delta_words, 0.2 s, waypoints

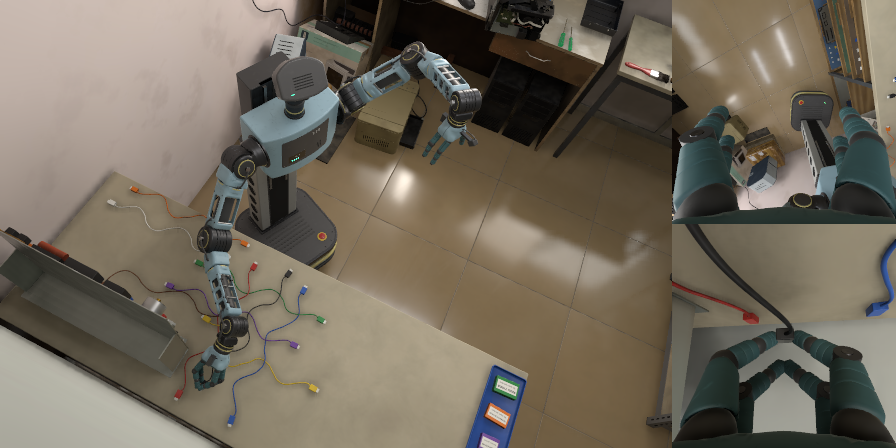R -285 1659 268, -44 57 -69, 84 0 -55, 12, tips 18 -13 130, 19 15 131, -19 5 130, -19 -5 130. L 457 1269 948, 0 100 0, -78 0 -63, 112, tips 19 66 131, 19 -66 131, -19 -66 131, -19 66 131. Base. Camera 1730, 8 89 46, 100 -8 0

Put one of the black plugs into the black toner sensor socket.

R right 13 up 4 away 36 ccw 3 close 12t501518491i500469482m500474483r500526482 L right 0 tipaway 0 B500500500
